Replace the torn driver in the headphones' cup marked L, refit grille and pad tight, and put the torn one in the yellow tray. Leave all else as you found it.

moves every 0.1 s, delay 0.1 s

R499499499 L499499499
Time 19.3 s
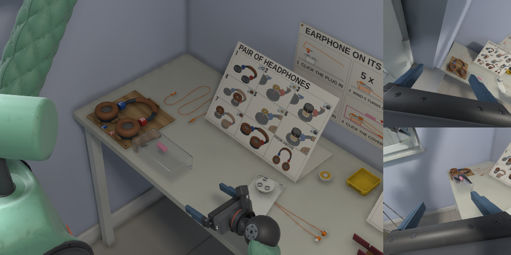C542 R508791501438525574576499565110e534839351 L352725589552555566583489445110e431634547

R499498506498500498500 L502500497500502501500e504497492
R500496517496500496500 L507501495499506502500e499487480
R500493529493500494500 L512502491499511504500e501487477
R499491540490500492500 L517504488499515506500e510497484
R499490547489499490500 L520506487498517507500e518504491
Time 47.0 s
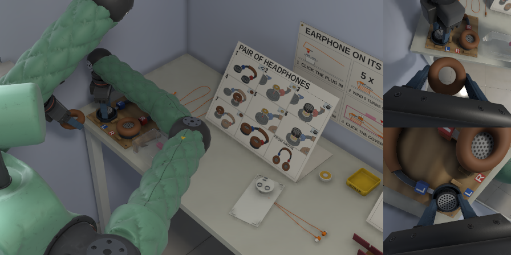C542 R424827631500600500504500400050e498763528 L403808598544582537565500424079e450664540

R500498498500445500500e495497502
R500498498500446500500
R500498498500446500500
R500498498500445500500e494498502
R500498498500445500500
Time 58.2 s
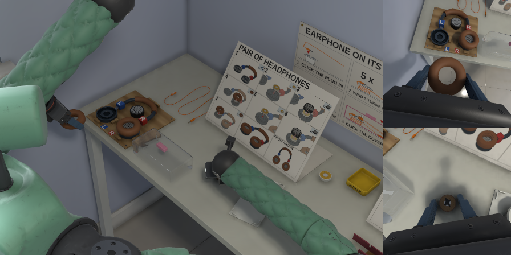C542 R524830560498579561600500504052e589767419 L404808597544582537565500424079e449665541

R498485500
R501474500
R510467497
R521465494500499500500
R533467491
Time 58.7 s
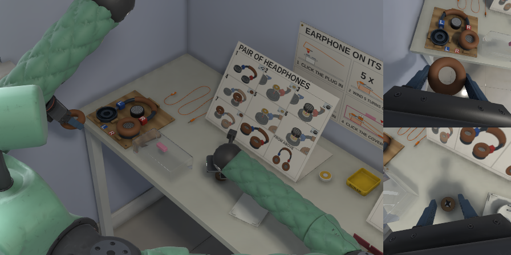C542 R525821559498579561600500504052e590763418 L404808597544582537565500424079e449665541

R541469489
R544471489499499500500e505478473
R545471489e504478474
R546476490
R548483490
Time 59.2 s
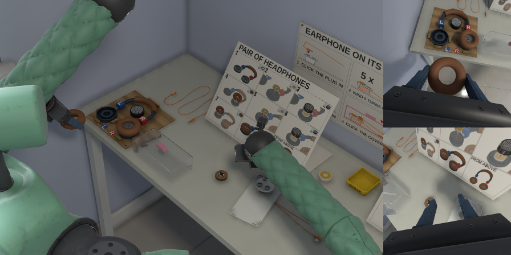C542 R544807554496579561600500505052e593750403 L404808597544582537565500424079e449665541

R552491491497503500500
R552500491495506500500
R553509492494507500500
R550514494495507499500
R550517498496509499500e500503505
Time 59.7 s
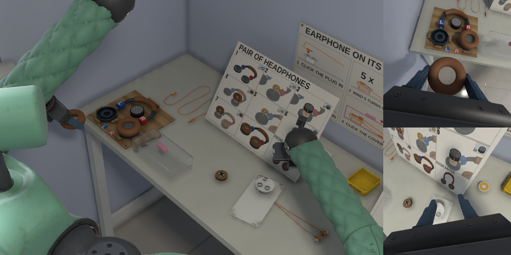C542 R574804549500583556600501499052e593747393 L404808597544582537565500424079e449665541

R550517502499510499503e500504509
R549517507502510499500e500507511
R547518510504511499504 Le502502500
R539515511505510499500
R530510509504508498500
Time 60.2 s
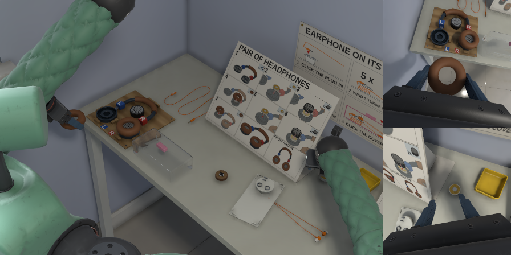C542 R599813550508584554599501484056e593749395 L404808597544582537565500424079e449665541

R514505505
R503500502
hold
hold
hold
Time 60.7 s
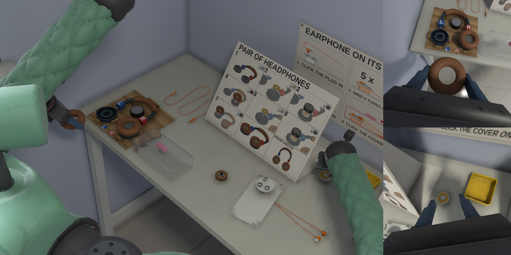C542 R609817553515581557597500475056e593751397 L404808597544582537565500424079e449664542

R499498500
hold
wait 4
R498498501
R497498502
hold
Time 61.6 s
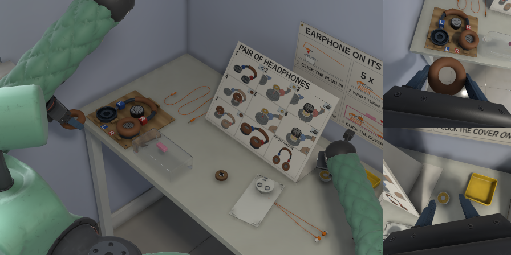C542 R609817553515581557597500475056e593751397 L404808597544582537565500424079e449664542

hold
hold
R497505505
R494512510501500500496
R492517514
R494517513
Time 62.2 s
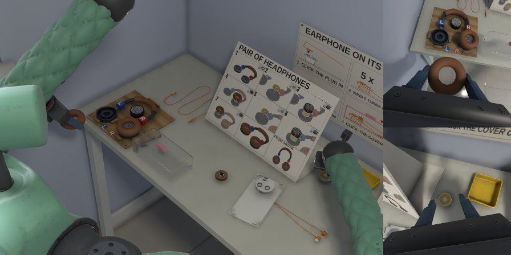C542 R608820556514581557597500475052e593753400 L404808597544582537565500424079e449664542

R495515509
R497511504
R498508501
R498508500
R499505500
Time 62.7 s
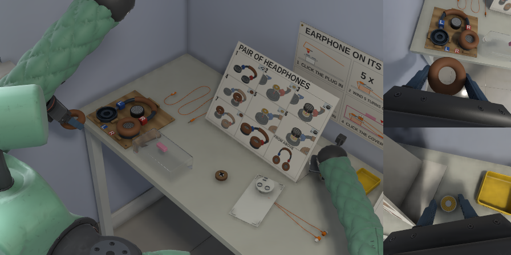C542 R607828560515581557597500475052e592756404 L404808597544582537565500424079e449664542

hold
hold
R498498500500500500478
hold
hold
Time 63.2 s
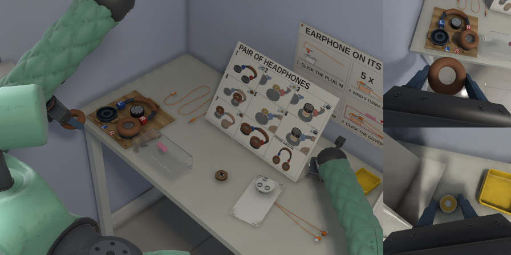C542 R607830560514581557597500475048e592757405 L404808597544582537565500424079e449664542

R499498499
hold
hold
hold
R498486497
R497473492
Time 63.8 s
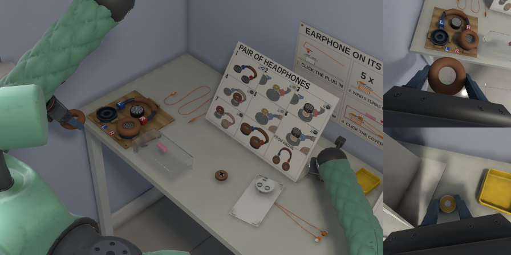C542 R607830560514581557597500475038e592757405 L404808597544582537565500424079e449664542

R491464481
R481464472
R471463471
R462467481499498500500
R454475498499497500500e501492505
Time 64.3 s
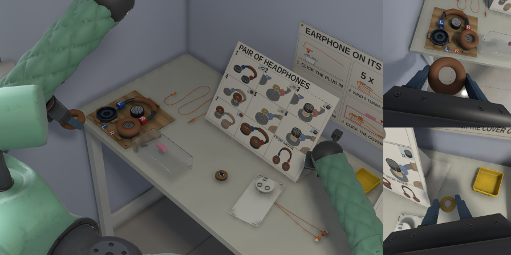C542 R598812549515580558597500475038e592751393 L404807597544582537565500424079e449664542

R448482513499496500500
R446487520499495500500
R446487521499495500500
R446486520499495501500
R446486520500495501500e498499538
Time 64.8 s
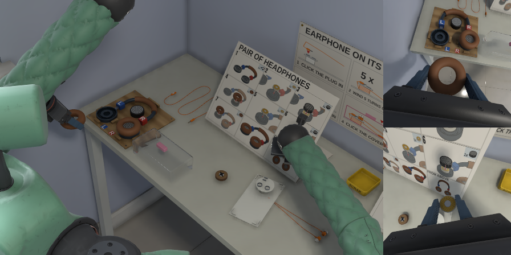C542 R572804556510581557598500483038e593749400 L404808598544582537565500424079e449665542

R446487521500495500500e497499540
R447488521500496500500e496498541
R447487521500496500500e494500543
R446487521499495500500e493499544
R446489521499495500500
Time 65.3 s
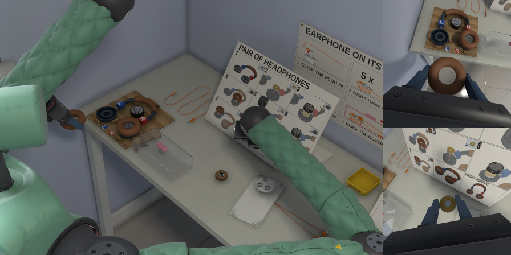C542 R544798568505582557600500491038e592747419 L404808597544582537565500424079e449664542

R446490522500495500500
R447492522500495500500
R447494523500496500500
R447496524500496500500
R448499524500496500500
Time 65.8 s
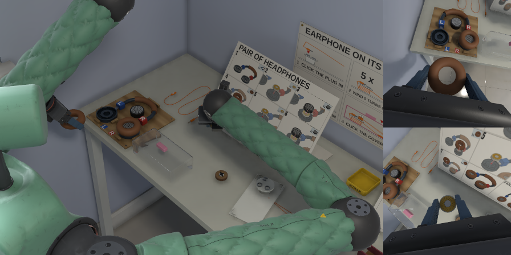C542 R516795580501582557600500499038e586747442 L404808597544582537565500424079e449664541

R447502525500496500500
R448504526501496500500e477506547
R449506526501496500500e475506546
R449507526501496500500
R451509526501497500500
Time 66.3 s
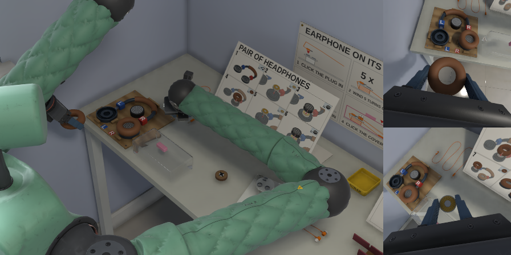C542 R490797594496582557600500506038e576748466 L404808597544582537565500424079e449664541

R451511527501497500500
R450511527501496500500
R451510527501496500500
R450510527501496500500
R451510526501497500500
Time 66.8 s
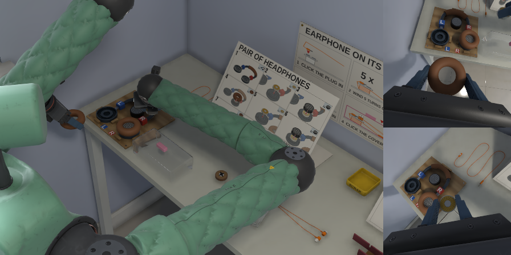C542 R464804610492582557599500513038e560753488 L404808597544582537565500424079e449664541

R453510525501497500500
R451510526501496500500
R452510526501496500500
R451510526501496501500
R454511525501497501500
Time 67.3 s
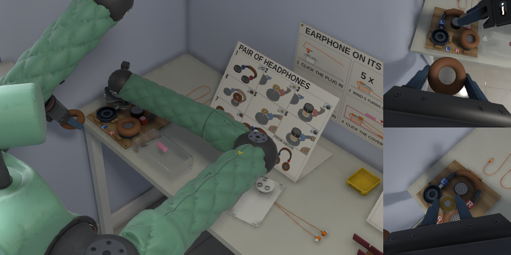C542 R438810624489581557598500520038e540757507 L403808598544582537565500424079e449664541

R459513522501497500500
R474519513
R489523505
R499515500
hold
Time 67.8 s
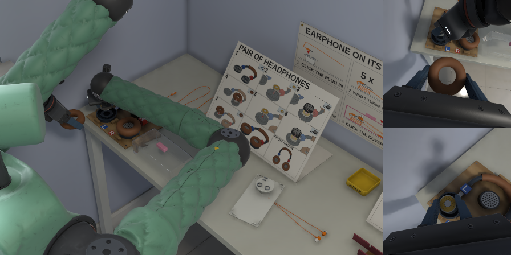C542 R424820633487581557597500523038e524763516 L403808598544582537565500424079e450664541

hold
hold
hold
hold
hold
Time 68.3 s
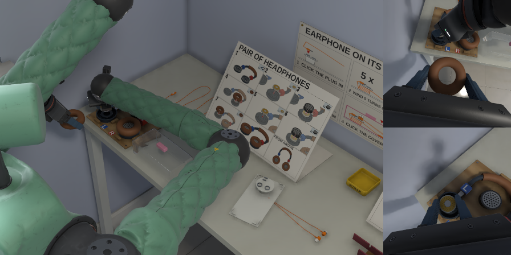C542 R423821633486581557597500523038e523764516 L403808598544582537565500424079e449664541

hold
hold
R501499498
R502499497
hold
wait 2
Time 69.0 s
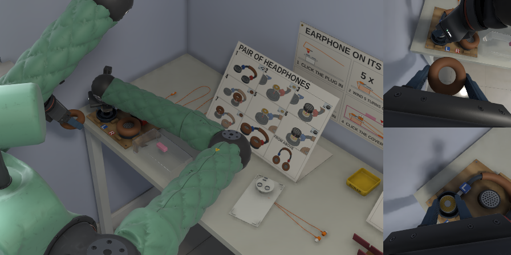C542 R424821632486581557597500523038e524764516 L403808598544582537565500424079e449664541

R500504498
R500509499
R500510499
R500507499
R500505498
R500504498
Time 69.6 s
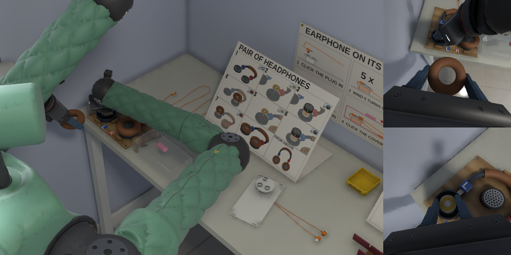C542 R424825632487581557597500523038e523766516 L403808598544582537565500424079e449664541

hold
R500500499
hold
hold
R500499499500500500510
R500499499500500500509
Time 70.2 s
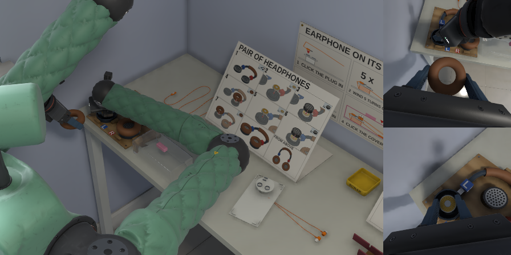C542 R424827632487581557597500523038e523767515 L403808598544582537565500424079e449664541

hold
hold
R501492499
R502481499
R507477500496500499500
